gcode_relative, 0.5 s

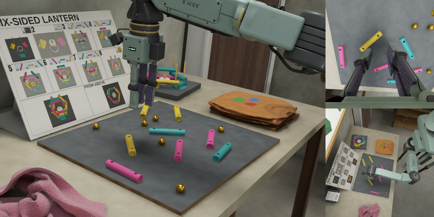R 658 270 121, 0 -1 -100, -16 -99 1, 32. Base. Camera 312 1091 415, 31 -89 -33, -93 -36 8

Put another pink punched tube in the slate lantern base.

G91 G1 X-29.1 Y112.7 Z-17.9 A0.1 B0.0 C-6.7 S32.3
